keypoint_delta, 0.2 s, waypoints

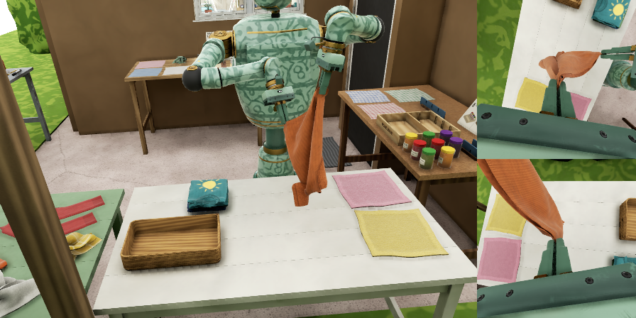R 145 536 1257, 21 82 -54, -94 0 -35, 2. L 250 385 1140, -21 98 -8, -14 5 99, 3. Base. Camera 1736, -2 48 88, 100 5 0

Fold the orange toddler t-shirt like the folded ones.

R501484504493510515502510517 L506502497504501505498501513 B500500500
